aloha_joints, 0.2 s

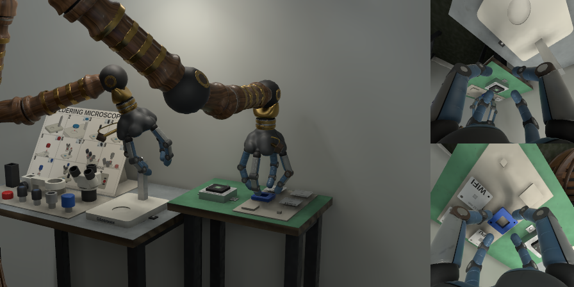R joints 4 45 -54 56 34 -87 -90, 756 6 847, 0 0 -100, -62 79 0, 66, tips 0 -43 179, 43 0 179, 0 43 179, -43 0 179. L joints -47 -25 24 134 4 -87 -25, 458 150 913, 40 -10 -91, -54 78 -32, 67, tips 0 44 178, 43 0 179, 0 -43 178, -43 0 179. Torso joints 509. Base. Camera -46 -1471 1367, 39 89 -23, 92 -40 1
[-0.821, -0.432, 0.413, 2.337, 0.069, -1.521, -0.429, 0.34, 0.000, 0.044, 0.178, 0.043, 0.000, 0.179, 0.000, -0.043, 0.178, -0.043, 0.000, 0.179, 0.066, 0.784, -0.938, 0.976, 0.602, -1.517, -1.569, 0.34, 0.000, -0.043, 0.179, 0.043, 0.000, 0.179, 0.000, 0.043, 0.179, -0.043, 0.000, 0.179, 0.509, 0.000, 0.000, 0.000]

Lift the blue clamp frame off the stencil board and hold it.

[-0.821, -0.432, 0.413, 2.337, 0.069, -1.521, -0.429, 0.34, 0.000, 0.044, 0.178, 0.043, 0.000, 0.178, 0.000, -0.043, 0.178, -0.044, 0.000, 0.179, 0.064, 0.779, -0.938, 0.967, 0.599, -1.507, -1.571, 0.34, 0.000, -0.043, 0.179, 0.044, 0.000, 0.179, 0.000, 0.043, 0.179, -0.043, 0.000, 0.179, 0.509, 0.000, 0.000, 0.000]
